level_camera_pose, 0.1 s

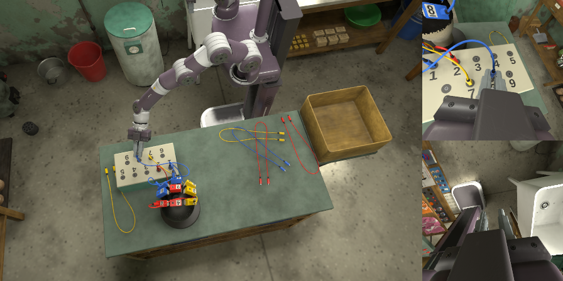R -105 1197 1332, 0 100 0, -20 0 98, 26. L -332 1288 504, -13 62 -78, -99 0 17, 11. Base. Camera 1446, 1 91 41, 100 -1 0
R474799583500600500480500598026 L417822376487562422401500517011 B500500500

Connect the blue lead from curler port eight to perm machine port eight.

L417823376486562422402500517000
